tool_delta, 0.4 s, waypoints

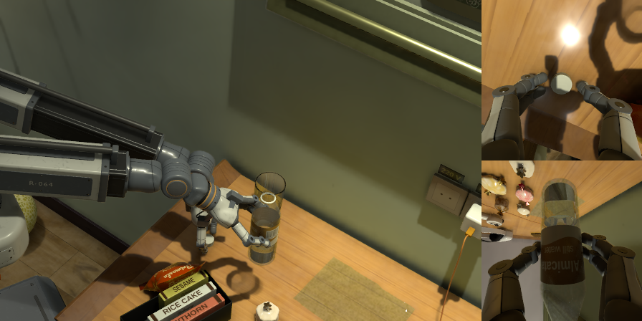R 135 1316 1084, 80 60 -2, 2 1 100, 52, tips 0 -36 145, 12 35 146, -12 33 146. L 10 1520 1216, 10 99 -1, -15 0 -99, 47, tips 0 32 145, 12 -30 146, -12 -33 146. Camera 1537, 4 71 70, 100 -6 0

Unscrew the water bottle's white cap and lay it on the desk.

R500500500500500500485t500513497i500489498m500490498 L500499500500500500508t500505500i500494500m500490501
